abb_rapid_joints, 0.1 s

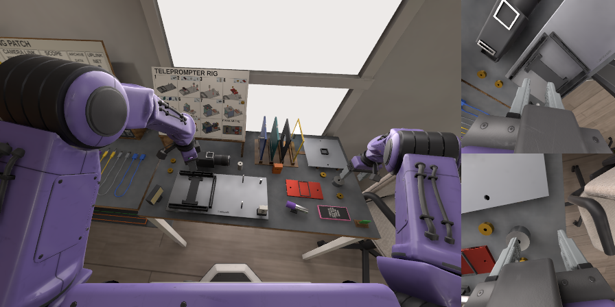R joints 103 23 -26 57 43 -56 -26, 525 -557 856, 0 0 -100, -10 -100 0, 68. L joints 134 -12 5 96 19 -45 -47, 520 159 957, -1 1 -100, -91 -43 0, 29. Torso joints 820. Base. Head 0 52. Camera 126 0 1529, 62 0 -78, 0 -100 0
T_ROB_R: MoveAbsJ [102.7,22.9,-25.7,57.5,42.6,-56.4,-26.4], vmax, fine, tool0;
T_ROB_R: g_MoveTo 68.0;
T_ROB_L: MoveAbsJ [134.2,-12.1,4.6,95.5,19.3,-44.5,-47.4], vmax, fine, tool0;
T_ROB_L: g_MoveTo 28.8;
Set_torso [819.9];
Set_base [0.0,0.0,0.0];
Set_head [0.0,51.5];

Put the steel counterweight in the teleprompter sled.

T_ROB_R: MoveAbsJ [102.7,22.9,-25.6,57.5,42.6,-56.2,-26.6], vmax, fine, tool0;
T_ROB_L: MoveAbsJ [134.2,-12.1,4.6,95.5,19.3,-44.6,-47.4], vmax, fine, tool0;
Set_base [-0.1,0.0,0.0];
